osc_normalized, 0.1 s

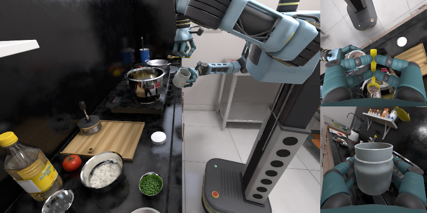R 440 -47 208, 47 88 0, 76 -41 50, 71, tips 19 -43 130, 19 45 132, -19 45 131, -19 -43 131. L 411 45 345, -9 3 -100, 36 93 0, 2, tips 19 9 108, 19 -9 108, -19 -8 109, -19 8 109. Base. Camera 291 756 535, 29 -79 -54, -95 -31 -5

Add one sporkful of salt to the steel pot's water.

[0.000, 0.000, 0.000, 0.034, 0.079, 0.001, -0.01, 0.000, 0.000, 0.000, 0.000, 0.000, 0.000, 0.000, 0.000, 0.000, 0.000, 0.000, 0.000, 0.099, 0.016, 0.002, -0.008, 0.005, 0.040, 1.00, 0.000, 0.000, 0.000, 0.000, 0.000, 0.000, 0.000, 0.000, 0.000, 0.000, 0.000, 0.000, 0.000, 0.000, 0.000]
